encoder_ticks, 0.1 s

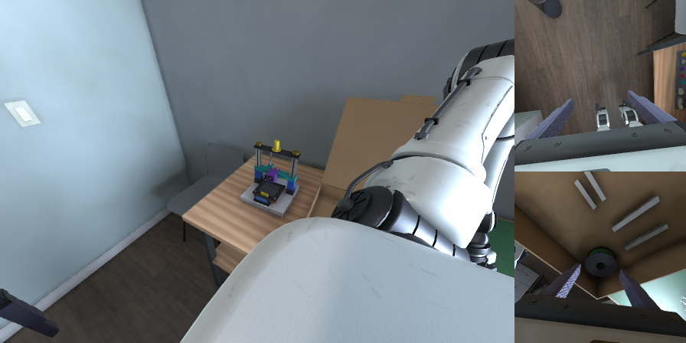R joints 31 125 -145 108 -19 21 -58, -242 -461 56, -29 29 -91, -71 -70 0, 94. L joints 85 25 -79 92 -94 99 -115, 479 95 192, 0 0 -100, 0 -100 0, 128. Torso joints 404. Base. Head -60 34. Camera 114 -77 591, 41 -72 -57, -87 -50 0
2396,3475,393,3275,1836,2287,1391,94,3014,2337,1147,3091,974,3171,745,128,404,0,0,2048,1363,2440

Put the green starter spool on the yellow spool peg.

2365,3402,379,3262,2044,2262,1227,94,3013,2337,1147,3091,973,3171,745,128,405,0,0,2048,1364,2440
